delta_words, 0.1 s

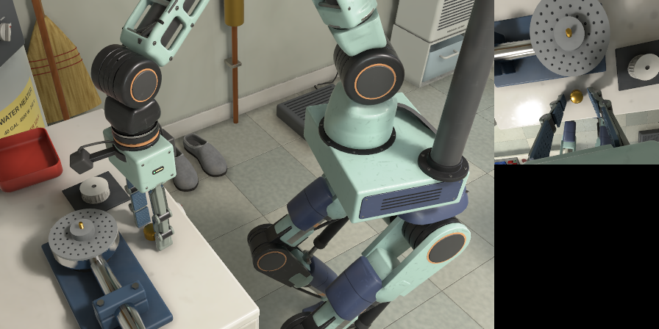R -152 656 603, 0 100 0, -64 0 77, 52. Base. Camera 678, 0 66 75, 100 0 0

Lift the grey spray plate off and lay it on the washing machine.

R up 4 tipaway 0 B500500500
